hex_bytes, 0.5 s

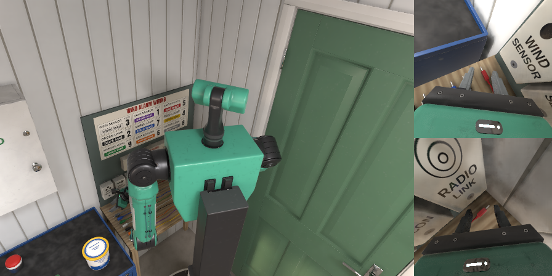R -7 1294 1456, -10 75 65, 99 -1 16, 52. L -447 1296 1026, -67 74 -4, -14 -7 99, 42. Base. Camera 1342, 5 59 81, 100 -9 0

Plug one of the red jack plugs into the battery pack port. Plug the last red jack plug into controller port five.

7A27DA90580080080087C78D8448C48008008009EA800800800
